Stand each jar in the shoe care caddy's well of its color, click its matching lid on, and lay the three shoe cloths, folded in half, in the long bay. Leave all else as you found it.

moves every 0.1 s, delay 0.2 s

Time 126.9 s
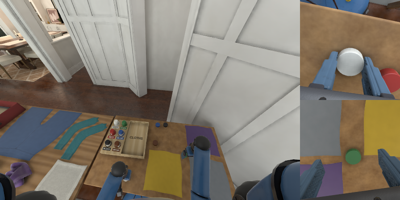C545 R565695301500600500400500497094e546659224 L455720278500600500401500515043e430652199

L500501498
hold
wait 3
L501494499
L501487499
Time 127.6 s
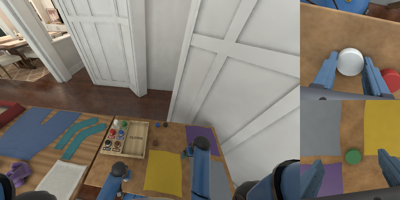C545 R565695301500600500400500497094e546659224 L455720278500600500401500515043e430652199

L500480499
L500473499
L499466501
L497463507
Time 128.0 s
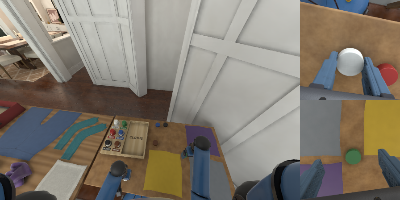C545 R565695301500600500400500497094e546659224 L455716278500600500401500515043e430652199

L492469521
L487479534
L484490543
L482498547
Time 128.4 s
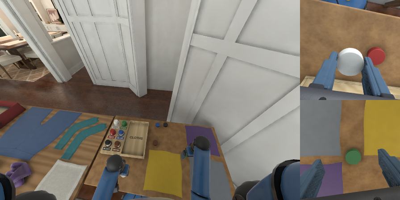C545 R565695301500600500400500497094e546659224 L453699283500600500401500515043e434654203

L482501547
L482501546
L482500546
L482500546
